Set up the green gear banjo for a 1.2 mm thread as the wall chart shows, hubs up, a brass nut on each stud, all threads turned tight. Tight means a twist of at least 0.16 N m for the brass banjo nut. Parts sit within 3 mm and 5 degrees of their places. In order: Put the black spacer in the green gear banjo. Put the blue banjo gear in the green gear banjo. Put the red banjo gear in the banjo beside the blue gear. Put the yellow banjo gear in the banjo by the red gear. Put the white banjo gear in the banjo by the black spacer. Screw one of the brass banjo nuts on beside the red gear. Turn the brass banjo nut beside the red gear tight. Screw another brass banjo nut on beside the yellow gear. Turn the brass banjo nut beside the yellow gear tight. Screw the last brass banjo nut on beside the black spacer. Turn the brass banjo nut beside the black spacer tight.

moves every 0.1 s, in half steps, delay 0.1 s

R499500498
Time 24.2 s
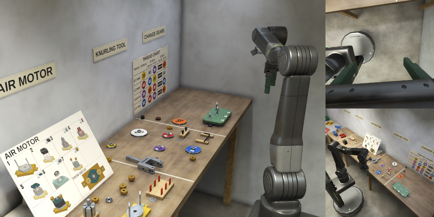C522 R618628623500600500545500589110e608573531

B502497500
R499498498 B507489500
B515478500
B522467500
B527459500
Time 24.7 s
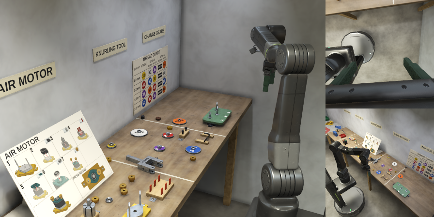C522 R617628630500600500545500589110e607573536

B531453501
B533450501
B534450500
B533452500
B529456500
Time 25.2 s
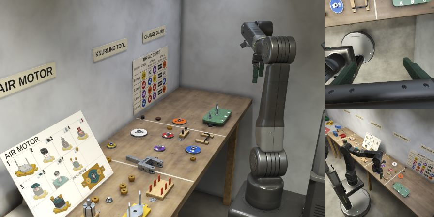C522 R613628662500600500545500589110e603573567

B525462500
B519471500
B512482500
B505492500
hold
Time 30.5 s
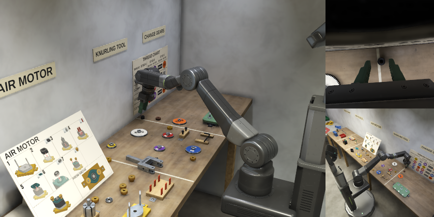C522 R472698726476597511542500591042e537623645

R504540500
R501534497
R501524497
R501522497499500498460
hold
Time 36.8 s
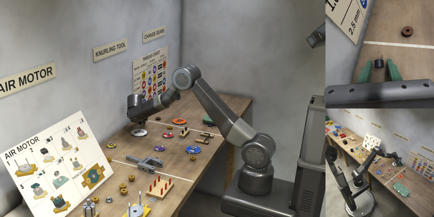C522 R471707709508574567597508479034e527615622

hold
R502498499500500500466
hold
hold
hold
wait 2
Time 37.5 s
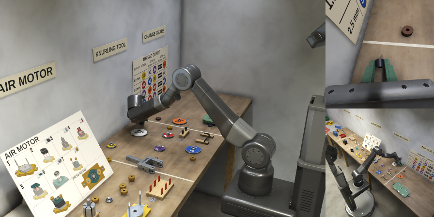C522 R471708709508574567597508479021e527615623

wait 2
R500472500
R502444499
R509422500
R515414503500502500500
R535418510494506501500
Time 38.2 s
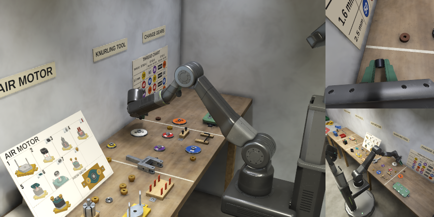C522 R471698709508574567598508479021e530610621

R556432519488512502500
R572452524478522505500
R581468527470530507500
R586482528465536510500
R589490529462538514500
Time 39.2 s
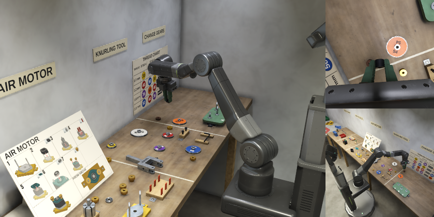C522 R512680723510599514571503430021e552603637

R588498527473540531500
R588496527478540535500
R588496527482540537500
R588498527484540538500
R589498529487540539500
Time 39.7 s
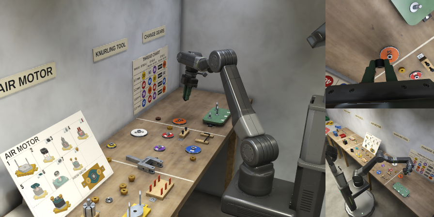C522 R536680731479597492539501408021e571603648

R589496529492542539500
R588496527494542540500
R588498527497540540500
R588500527501538540500
R588500527503532535500
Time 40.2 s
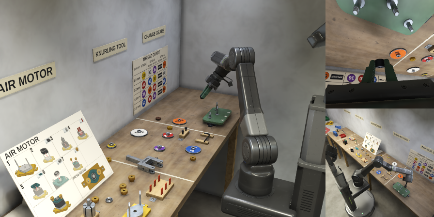C522 R560680740441581500500500400021e592600652

R582500526503526526500
R566504521503516514500
R546506514501506506500
R523502505
hold
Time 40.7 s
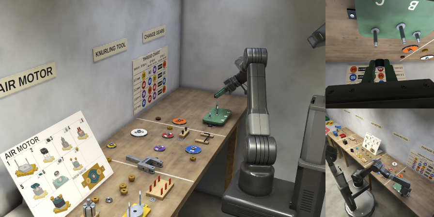C522 R580681747427567515480500402021e606602654

hold
R499500498
hold
hold
R498498496
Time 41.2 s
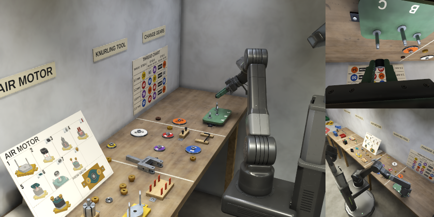C522 R581682747427567515480500402021e607603654

hold
hold
hold
R502518499
R504538500
R503540501
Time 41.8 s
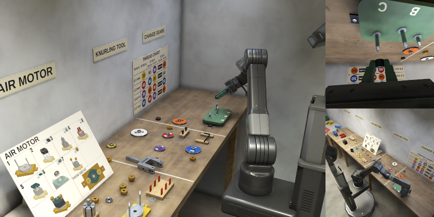C522 R581685747427567515480500402021e607603655

R502530499
R501526497
R501526497
R501526497
R499528498
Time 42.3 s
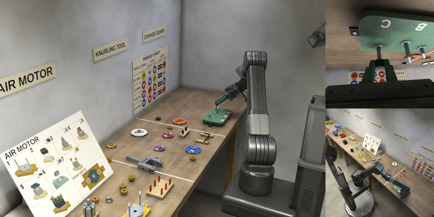C522 R582693747427567515480500402021e608607658

R501526497
R501524497
R499518498
R499510498
hold
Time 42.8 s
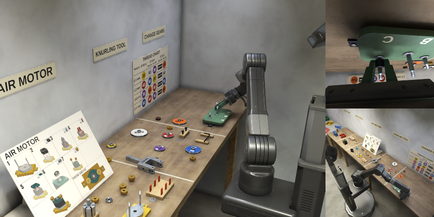C522 R582700747427567515480500402021e608610661

R501500497
hold
hold
R499498498500500500519
hold
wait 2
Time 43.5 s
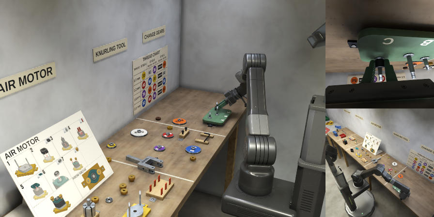C522 R582701747427567515480500402031e608610661

R501498497
hold
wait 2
R499472498
R499446498
R499430494
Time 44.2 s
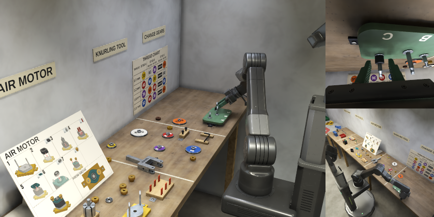C522 R582697748427567515480500402040e608609660

R496430489500500500503
R485444460501494497500
R473466430500484496500
R465480412500466491500
R463490404499446485500
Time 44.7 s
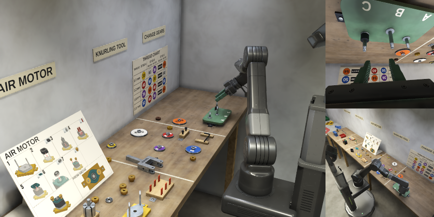C522 R578683737428569509489501401043e605599650

R463496399501432481500
R463500399505424479500
R463500399508422477500
R461498400511420478500
R462498398513420482500
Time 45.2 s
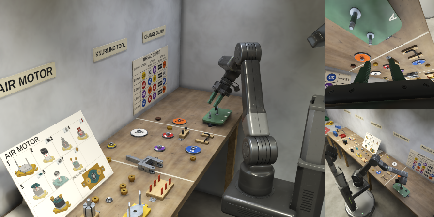C522 R567682710451582471552501415043e595594643

R463500399514420483500
R463500399517422486500
R463498399519422489500
R464498401521422493500
R464498401522422495500
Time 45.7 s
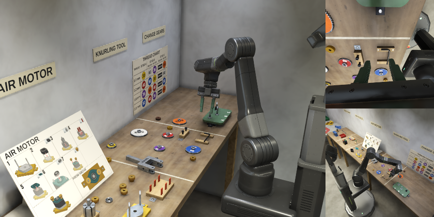C522 R557682682490592463597500475043e582585626

R464498401522422499500
R464498401523422504500
R464502401520424507500
R464508401519424510500
R465516403518424513500
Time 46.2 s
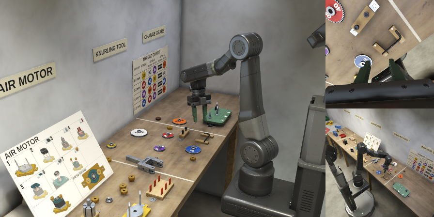C522 R547683655509598484588500548043e582576600

R467526406515426515500
R472544420512436514500
R477558437507450512500
R484556463502468508500
R494544485500486504500
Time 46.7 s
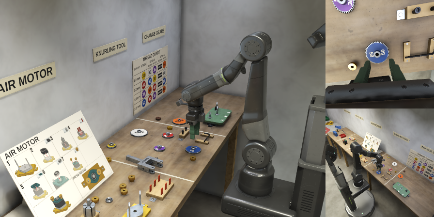C522 R539694634502600500545499589043e588573587

R500524496
R500508500501500502500
R500500500
hold
hold
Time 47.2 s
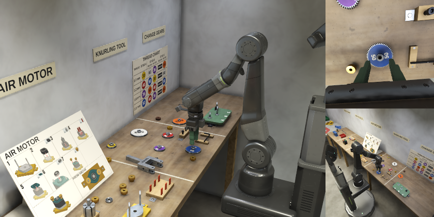C522 R538699633500600501542499591043e585574588

hold
hold
R501500502
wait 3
R500520500
R498540501
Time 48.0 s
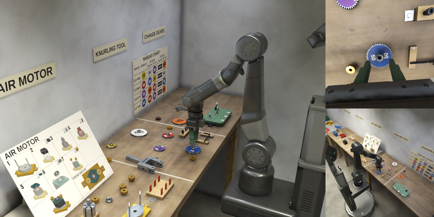C522 R538699633500600501542499591043e585574588

R498544501
R500536500
R502520499
hold
hold
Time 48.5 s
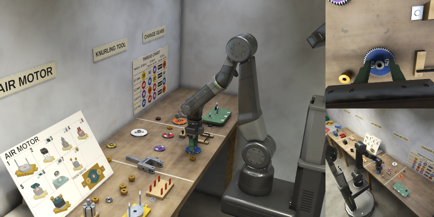C522 R538708633500600500542499591043e577576593

R502498499500500500460
R500498500500500500460
R500498500500500500460
hold
R502500499500500500479
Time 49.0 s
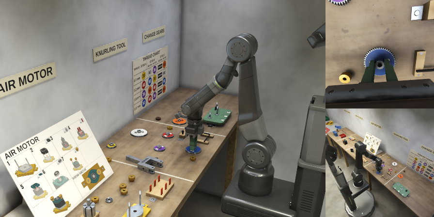C522 R538708633500600500542500591022e577576593

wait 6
R500476500
R502450504
R507426512
R512414526
R521418548
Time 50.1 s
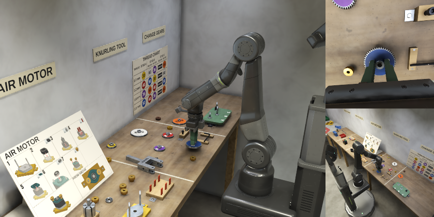C522 R539699634500600500542500591022e584574589

R529436566
R535458581
R539474588
R540488594
R540496594
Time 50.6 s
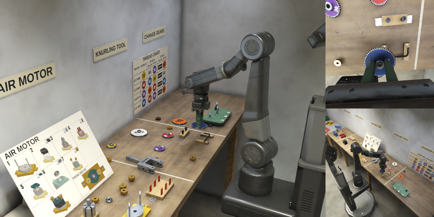C522 R547683653500600500542500591022e590573590

R542498593
R542498593
R542500593
R542500593
R539500593
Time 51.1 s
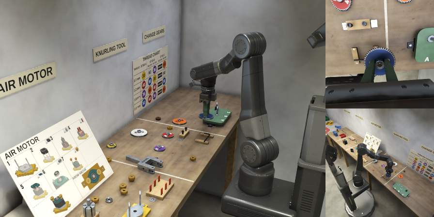C522 R558683679500600500542500591022e585576605

R539500593
R541498592
R541498592
R541500592
R540500590
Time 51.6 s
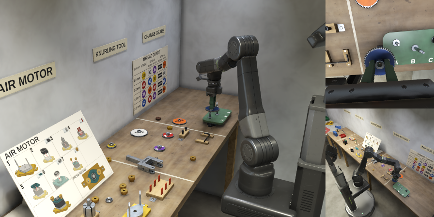C522 R570683705500600500542500591022e584583624

R540502585
R536504578
R528508560
R518510538
R509506516
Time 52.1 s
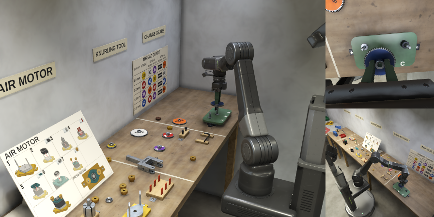C522 R579685728500600500542500591022e585593641

R502500504
R501496497
hold
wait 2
R500494496
hold
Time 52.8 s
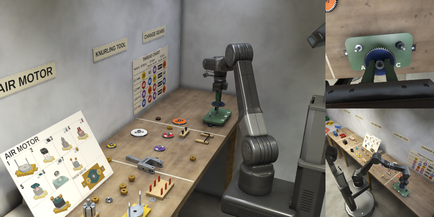C522 R581686731501600500542500591022e585595644

hold
hold
R501510497
R500522496
R499526498
R499526498
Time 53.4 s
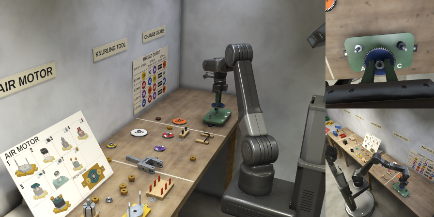C522 R580689730500600500542500591022e585595644

R501528497
R500528496
R502526495
R502526495
R503520496498500501500
